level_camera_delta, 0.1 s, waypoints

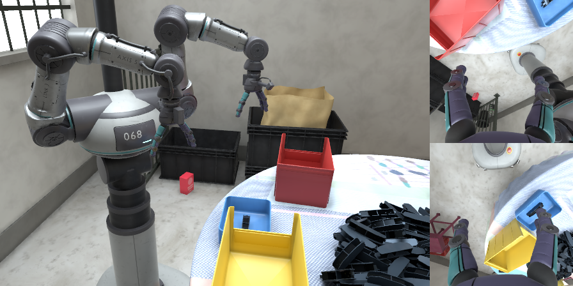R -91 298 664, 0 100 0, 81 0 58, 83, tips 0 -50 96, 8 49 97, -8 49 97. L 108 282 887, 0 100 0, -81 0 -58, 83, tips 0 50 96, 8 -49 97, -8 -49 97. Camera 527, 0 40 92, 100 -1 0

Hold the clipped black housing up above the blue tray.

R500501500 L500500500
